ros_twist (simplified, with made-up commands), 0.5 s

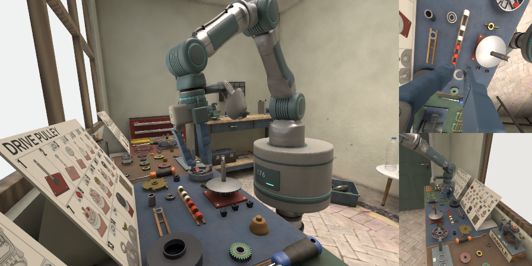R 571 179 153, -11 1 -99, -99 11 11, 24. Base. Camera 789 606 300, -44 -88 -16, -89 46 -5

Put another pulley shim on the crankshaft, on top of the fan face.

twist: {linear: {x: -0.169, y: -0.034, z: 0.003}, angular: {x: 0.00, y: 0.00, z: 0.00}}
gripper: {position: 0.016}
cmd_vel: {linear: {x: 0.000, y: 0.000}, angular: {z: 0.000}}
